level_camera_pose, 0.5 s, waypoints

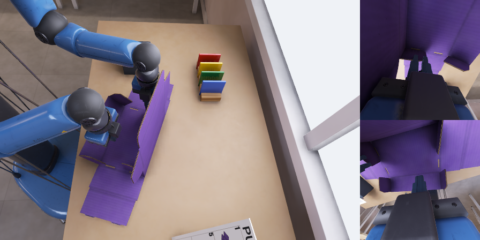R -153 648 283, 4 99 13, -25 14 -96, 0. L -47 689 436, 1 100 -1, -97 1 25, 12. Base. Camera 769, 7 88 47, 100 -8 0
R462662321504599513475514404000 L488672359501600499403501525012 B500500500

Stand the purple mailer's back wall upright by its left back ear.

R449663308500600500474500403000 L488674359500600500403500525012
